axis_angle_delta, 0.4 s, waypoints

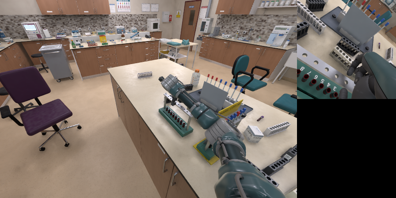R 582 -512 170, 3 -1 -100, 2 -100 1, 18, tips 18 23 107, 18 68 108, 6 44 64, -10 42 57, -22 42 51. Base. Head -29 35. Camera 132 -48 656, 71 -39 -58, -48 -88 0

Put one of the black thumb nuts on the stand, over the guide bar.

position: -9.1 8.1 6.4; rotation: -0.70 -0.40 0.60 0.2; gripper: 2.4; thumb: -0.1 -0.3 -0.1; index: -0.1 0.6 0.0; middle: 0.0 -0.1 1.0; ring: 0.0 -0.2 0.8; little: 0.1 -0.3 0.8
base: 0.0 0.0 0.0
head: 0.1 -0.1
